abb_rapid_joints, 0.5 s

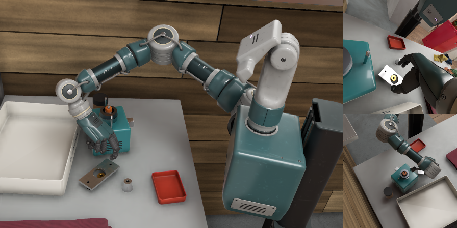R joints 106 28 -122 79 -39 92 51, 490 -110 99, -1 1 -100, -97 24 1, 68, tips 15 6 125, 24 88 126, 6 89 125, -10 40 66, -21 39 59. Torso joints 623. Base. Camera 183 781 953, 9 -80 -59, -98 -19 11
MoveAbsJ [106.3,28.3,-122.4,78.6,-39.3,92.1,51.5], vmax, fine, tool0;
g_MoveTo 68.3;
Set_thumb [14.8,5.5,124.7];
Set_index [23.8,88.4,125.6];
Set_middle [6.2,89.2,125.3];
Set_ring [-9.9,40.5,65.7];
Set_little [-21.2,39.1,59.3];
Set_torso [622.8];
Set_base [0.0,0.0,0.0];

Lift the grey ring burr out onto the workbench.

MoveAbsJ [117.7,31.8,-124.8,76.4,-54.1,114.7,12.2], vmax, fine, tool0;
g_MoveTo 68.6;
Set_thumb [14.8,5.2,124.6];
Set_index [23.8,88.6,125.6];
Set_middle [6.2,89.1,125.0];
Set_ring [-10.0,40.5,65.3];
Set_little [-20.9,39.1,59.4];
Set_torso [621.8];
